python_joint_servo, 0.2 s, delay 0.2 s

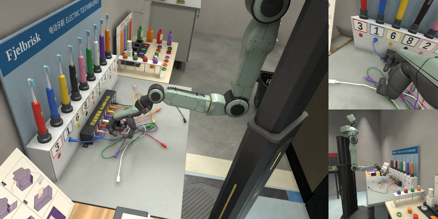R joints -45 -8 104 13 -56 14, 349 386 72, -22 30 -93, 82 58 0, 12, tips 22 34 129, 23 79 130, 8 52 90, -13 49 80. Torso joints 773. Base. Camera -314 815 844, 55 -58 -60, -66 -75 11
arm.servo_j([-0.791, -0.136, 1.815, 0.226, -0.980, 0.245])
arm.gripper.move(0.012)
arm.move_thumb(0.022, 0.034, 0.129)
arm.move_index(0.023, 0.079, 0.130)
arm.move_middle(0.008, 0.052, 0.090)
arm.move_ring(-0.013, 0.049, 0.080)
torso.move(0.773)
base.move(0.000, 0.000, 0.000)

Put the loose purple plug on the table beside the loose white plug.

arm.servo_j([-0.938, -0.113, 1.787, 0.023, -0.974, 0.442])
arm.move_thumb(0.023, 0.034, 0.128)
